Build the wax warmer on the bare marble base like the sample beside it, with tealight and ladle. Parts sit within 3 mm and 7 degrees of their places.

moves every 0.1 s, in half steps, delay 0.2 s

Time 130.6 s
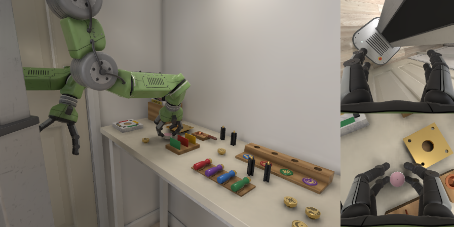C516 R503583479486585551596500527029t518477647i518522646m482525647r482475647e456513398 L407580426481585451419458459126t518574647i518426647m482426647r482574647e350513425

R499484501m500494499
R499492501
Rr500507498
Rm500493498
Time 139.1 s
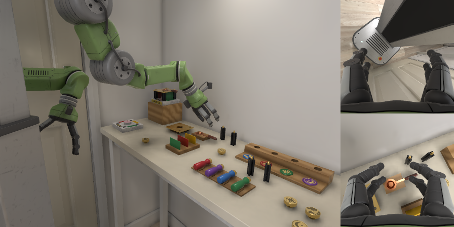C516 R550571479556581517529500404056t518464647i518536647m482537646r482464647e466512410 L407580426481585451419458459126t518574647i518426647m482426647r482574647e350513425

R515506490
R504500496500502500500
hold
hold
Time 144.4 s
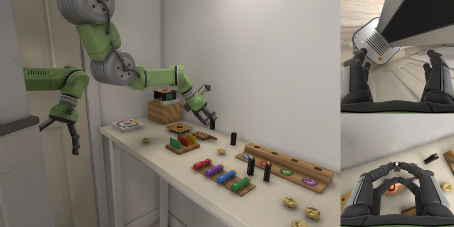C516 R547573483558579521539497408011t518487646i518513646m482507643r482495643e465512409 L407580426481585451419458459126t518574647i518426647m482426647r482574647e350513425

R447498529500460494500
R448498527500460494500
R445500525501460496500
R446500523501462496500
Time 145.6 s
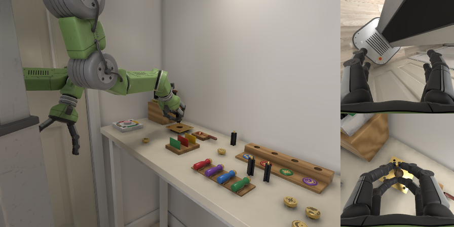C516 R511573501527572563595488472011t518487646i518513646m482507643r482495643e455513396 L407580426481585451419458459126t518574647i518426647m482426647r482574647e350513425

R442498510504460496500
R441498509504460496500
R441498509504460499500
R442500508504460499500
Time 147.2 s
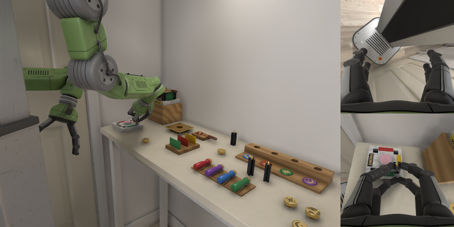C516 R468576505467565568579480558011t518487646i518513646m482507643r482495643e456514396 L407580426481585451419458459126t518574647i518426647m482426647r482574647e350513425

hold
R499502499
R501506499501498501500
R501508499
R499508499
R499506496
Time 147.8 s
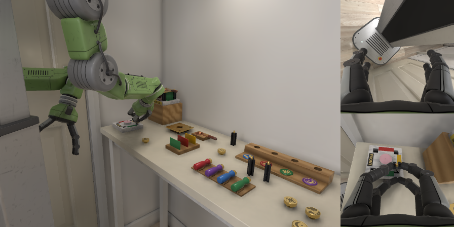C516 R468577505466565568579480558011t518487646i518513646m482507643r482495643e456514397 L407580426481585451419458459126t518574647i518426647m482426647r482574647e350513425

R499502496
R499500493t500511495i500485494
hold
R500498497494502500500
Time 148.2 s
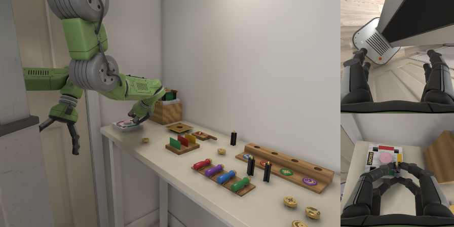C516 R468578505466565568579480558011t518487646i518513646m482507643r482495643e456514397 L407580426481585451419458459126t518574647i518426647m482426647r482574647e350513425

R500498503484502502500
R500498508477500503500
R500500511475498503500
R502502510475500503500
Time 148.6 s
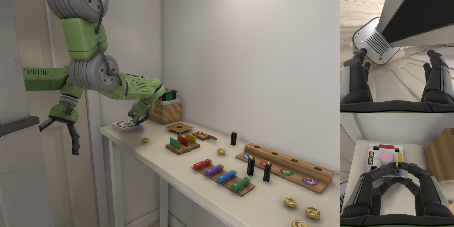C516 R468578505466569564579485559010t518487646i518513646m482507643r482495643e457514399 L407580426481585451419458459126t518574647i518426647m482426647r482574647e350513425

R502502510480500503500
R500502508483500503500
R500502506484500502500
R500502503
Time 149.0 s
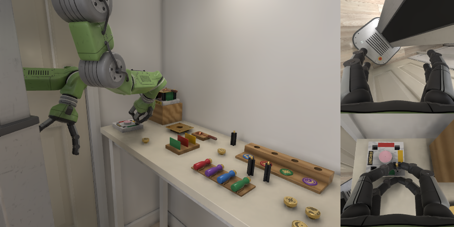C516 R469579507464577553579495560010t518487646i518513646m482507643r482495643e460513405 L407580426481585451419458459126t518574647i518426647m482426647r482574647e350513425

R500500500497500500500i500484493r500507496
R499500499
hold
hold
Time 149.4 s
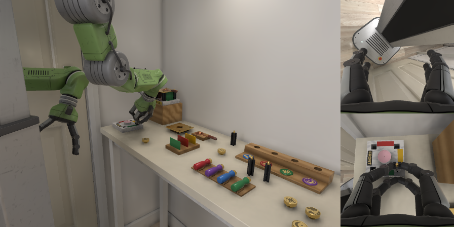C516 R469580508464580547580500561010t518487646i518513646m482507643r482495643e462513409 L407580426481585451419458459126t518574647i518426647m482426647r482574647e350513425

Rt500511495i500483493m500492496r500508497
Rt500509496i500487495m500494497r500506497
R499498499t500503499i500495498m500498499r500502499
Rt500499500i500501500m500501500r500499500
Rt500499500i500501500m500501500r500499500
Rt500498500i500502500m500502500r500498500
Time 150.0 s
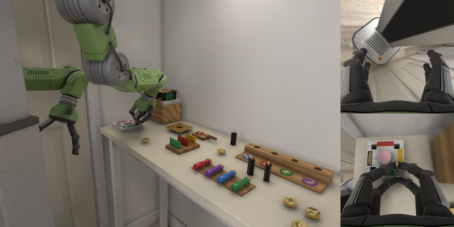C516 R469580508464580547580500561012t518486646i518514646m482508643r482495643e462513409 L407580426481585451419458459126t518574647i518426647m482426647r482574647e350513425

Rt500498500i500502500m500502500r500498500
Rt500495500i500505500m500507501r500492501
Rt500489500i500510500m500514502r500484502
Rt500485500i500515500m500519502r500479503
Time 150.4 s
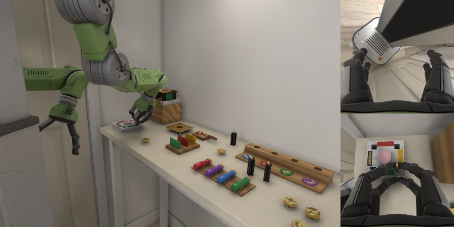C516 R469580508464580547580500561017t518484646i518517647m482510644r482492643e462513409 L407580426481585451419458459126t518574647i518426647m482426647r482574647e350513425

Rt500486500i500515500m500519502r500480502
hold
hold
R499476499m500503500r500497500
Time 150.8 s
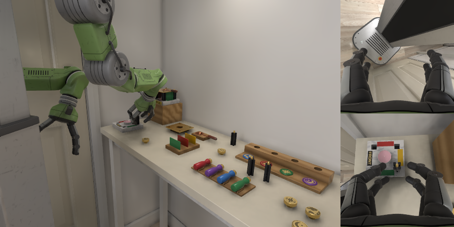C516 R469580508464580547580500561049t518467647i518532647m482530646r482470646e462513409 L407580426481585451419458459126t518574647i518426647m482426647r482574647e350513425

R504454496500502500500r500498500
R532452487500514500500
R563466475499526499500
R582480471499534499500
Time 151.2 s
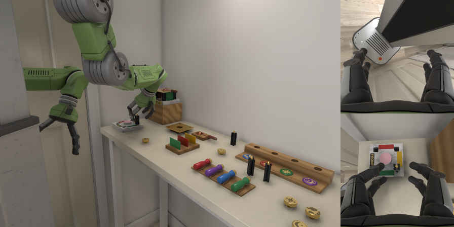C516 R471573507466581549582500557054t518465647i518535647m482535647r482466646e461512407 L407580426481585451419458459126t518574647i518426647m482426647r482574647e350513425

R586492469497538500500
R587496468496538499500
R587498468497538497500
R586498467497538497500
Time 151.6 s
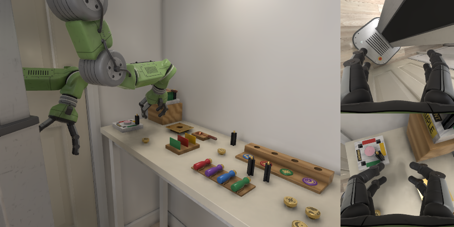C516 R487570502478581554593501537054t518465647i518535647m482535647r482465646e460512404 L407580426481585451419458459126t518574647i518426647m482426647r482574647e350513425

R587496465497540497500e499508493 Le500498500
R586496464499540499500
R586496464499540499500
R584496462496538499500
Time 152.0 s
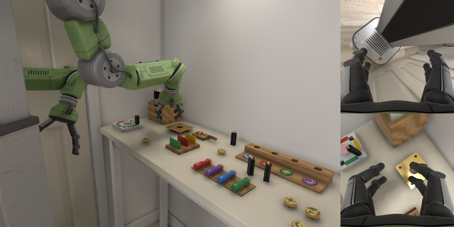C516 R506570495494583556599501510054t518465647i518535647m482535647r482465646e460512402 L407580426481585451419458459126t518574647i518426647m482426647r482574647e350513425

R584496462496538499500
R584496462496538499500
R584496462497540500500
R584498460497540500500
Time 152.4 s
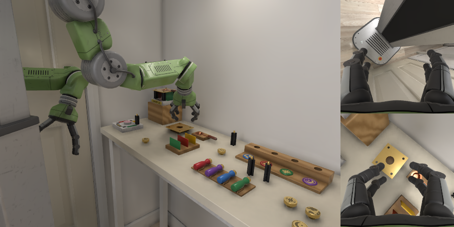C516 R527569486511584554598501479054t518465647i518535647m482535647r482465646e462512403 L407580426481585451419458459126t518574647i518426647m482426647r482574647e350513425

R583498458496538499500
R582496457496538499500
R582496457497540500500
R582496457497540500500
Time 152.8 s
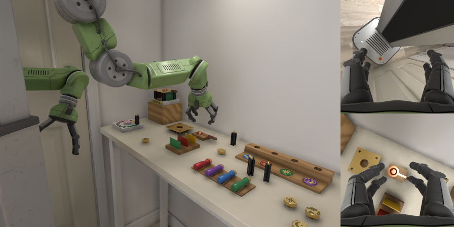C516 R546569477524585547588501453054t518465647i518535647m482535647r482465646e466512405 L407580426481585451419458459126t518574647i518426647m482426647r482574647e350513425

R580496455497538500500
R580496455497538500500
R576496457497538500500
R558502467497528500500
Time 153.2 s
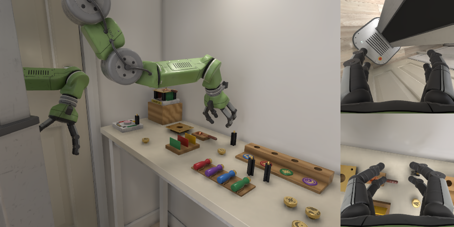C516 R561569469534586538574501433054t518465647i518535647m482535647r482465646e472511407 L407580426481585451419458459126t518574647i518426647m482426647r482574647e350513425

R537506477499518499500
R515506487499510499500
hold
R496498499500500500500
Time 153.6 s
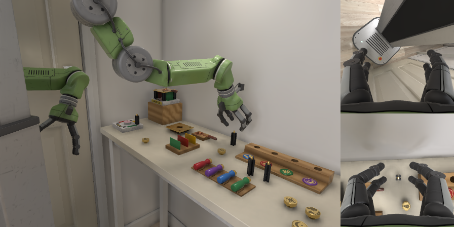C516 R573570463540586531560500420054t518465647i518535647m482535647r482465646e478509410 L407580426481585451419458459126t518574647i518426647m482426647r482574647e350513425

hold
hold
R499514501t500503500i500497500m500497500r500502500
R499530501t500508500i500491500m500492500r500508500
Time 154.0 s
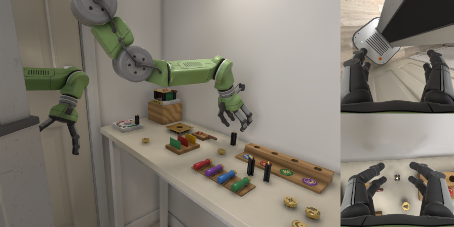C516 R573570463540586530560500420054t518465647i518535647m482535647r482465646e479509410 L407580426481585451419458459126t518574647i518426647m482426647r482574647e350513425

R497540500t500512500i500488500m500488500r500512500
R497540500t500512500i500488500m500488500r500512500
R497530500t500512500i500488500m500488500r500511500
R499516499t500511500i500488500m500488500r500511500
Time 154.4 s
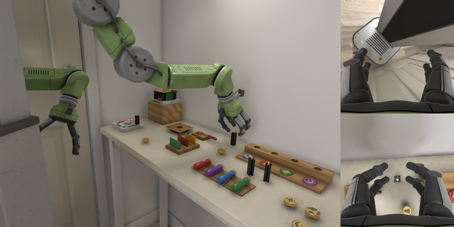C516 R573577463540586530560500420035t518475647i518526647m482526647r482474646e479509410 L407580426481585451419458459126t518574647i518426647m482426647r482574647e350513425

Rt500503499i500494498m500495498r500505499
R497500497t500511495i500483493m500483493r500517494
R496500499t500502500i500497500m500497500r500503500
R497500500t500504499i500494498m500492498r500508497
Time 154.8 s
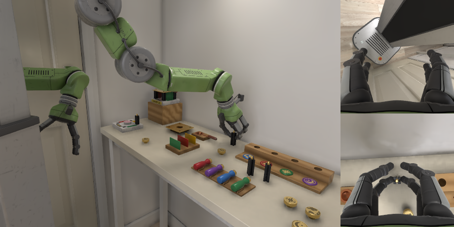C516 R573580463540586530560500420012t518486646i518514646m482515646r482485646e480510411 L407580426481585451419458459126t518574647i518426647m482426647r482574647e350513425

R499500499t500510495i500485493m500479490r500521490
Rt500518490i500475485m500470483r500530483
Rt500513493i500482490m500474486r500526486
Rt500506497i500492496m500482492r500518492
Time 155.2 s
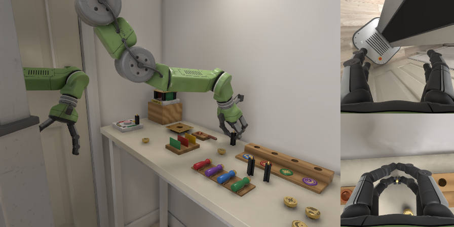C516 R573580463540586530560500420000t518493643i518504642m482513645r482487645e480510411 L407580426481585451419458459126t518574647i518426647m482426647r482574647e350513425

Rt500498500i500502500m500492497r500508497
R497490500t500494502i500509503m500498500r500501500
R497482500t500494502r500502500
R499468499t500499500i500501500m500493497r500507497
R499458499t500511495i500485493m500481491r500520491
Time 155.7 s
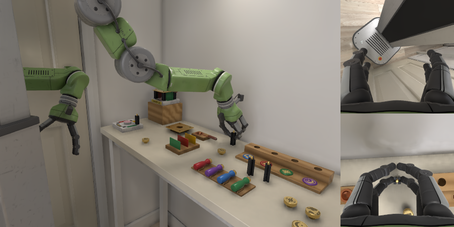C516 R573579463540586530560500420006t518488645i518510644m482514646r482485646e480510410 L407580426481585451419458459126t518574647i518426647m482426647r482574647e350513425

R499462499t500519490i500473485m500470483r500531483
R497472500t500518491i500476485m500468481r500532481
Rt500510495i500486492m500475487r500524488
Rt500503499i500496498m500484494r500515494
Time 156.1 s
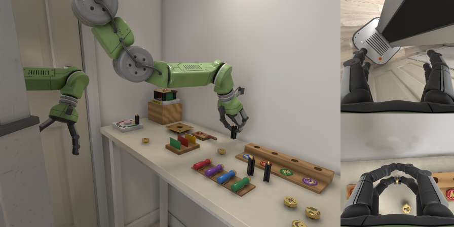C516 R573573463540586530560500420000t518493643i518503641m482513645r482487645e479509410 L407580426481585451419458459126t518574647i518426647m482426647r482574647e350513425

R499498499t500495501i500506502m500494498r500505498
Rt500493503i500509504m500498500r500501500
Rt500494502i500508503m500498499
Rt500506498i500493497m500485494r500515494
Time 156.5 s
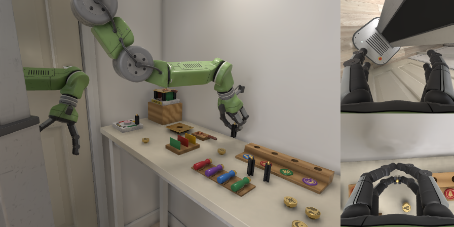C516 R573572463540586530560500420000t518490643i518506642m482513646r482486646e479509410 L407580426481585451419458459126t518574647i518426647m482426647r482574647e350513425

Rt500517491i500477487m500473485r500527485
Rt500520489i500472483m500467481r500533481
Rt500513493i500482489m500471483r500529484
Rt500505497i500491495m500480490r500520490
